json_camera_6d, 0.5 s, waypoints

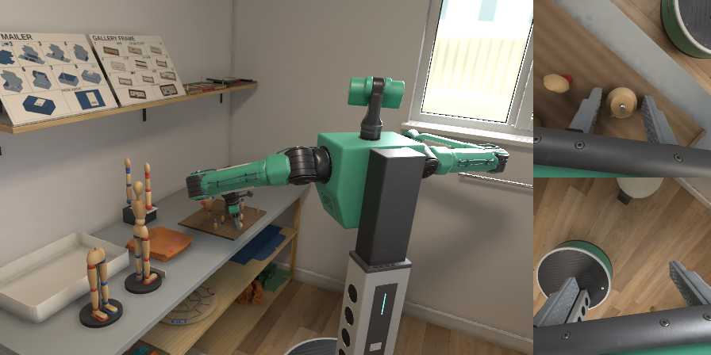R 675 4 1999, -6 94 34, 95 -5 30, 110. L -137 234 1976, 20 91 36, 8 35 -93, 48. Base. Camera 927, 6 -94 -34
{"right": {"position": [0.675, 0.004, 1.999], "rotation": [-0.298, -0.341, 0.892, 0.953, -0.049, 0.299], "gripper": 0.110}, "left": {"position": [-0.137, 0.234, 1.976], "rotation": [0.977, -0.214, 0.002, 0.078, 0.348, -0.934], "gripper": 0.048}, "base": [0.000, 0.000, 0.000]}

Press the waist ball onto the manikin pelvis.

{"right": {"position": [0.674, 0.004, 1.998], "rotation": [-0.298, -0.341, 0.892, 0.953, -0.049, 0.299], "gripper": 0.110}, "left": {"position": [-0.137, 0.233, 1.976], "rotation": [0.977, -0.213, 0.003, 0.079, 0.349, -0.934], "gripper": 0.000}, "base": [0.000, 0.000, -0.001]}
